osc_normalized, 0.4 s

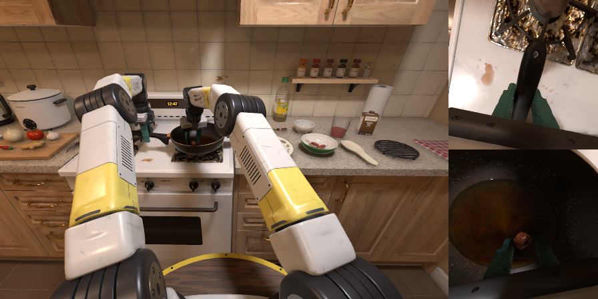R 819 167 53, 32 15 -94, -41 91 1, 37. L 799 374 84, 15 5 -99, 99 5 16, 29. Camera -43 3 516, 86 1 -51, 1 -100 0

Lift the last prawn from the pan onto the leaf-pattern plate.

[0.005, 0.002, 0.001, 0.000, 0.000, 0.000, 0.47, 0.000, 0.000, 0.000, 0.000, 0.000, 0.000, 0.55]
